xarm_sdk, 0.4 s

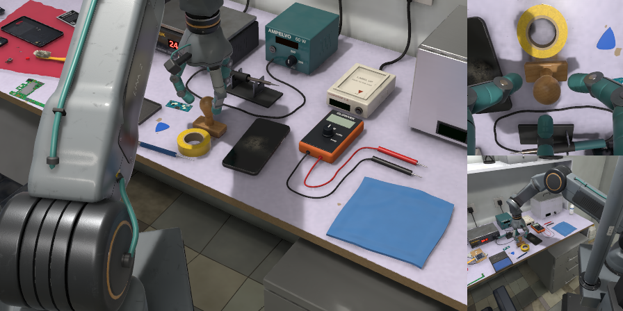R 271 586 78, 0 0 -100, -26 97 0, 53, tips 0 -35 147, 30 18 146, -30 18 146. Camera 166 -547 874, 10 77 -64, 99 -16 -4
arm.set_servo_cartesian([270.6, 586.3, 77.7, 179.7, -0.1, -165.1])
arm.set_gripper_position(318)
arm.move_thumb(0.0, -34.7, 146.9)
arm.move_index(29.7, 17.6, 146.4)
arm.move_middle(-29.7, 17.6, 146.4)

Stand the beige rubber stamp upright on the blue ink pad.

arm.set_servo_cartesian([270.5, 585.8, 55.5, 179.8, -0.1, -165.0])
arm.set_gripper_position(319)
arm.move_thumb(0.0, -34.8, 146.1)
arm.move_index(29.9, 17.9, 146.4)
arm.move_middle(-30.0, 17.9, 146.4)
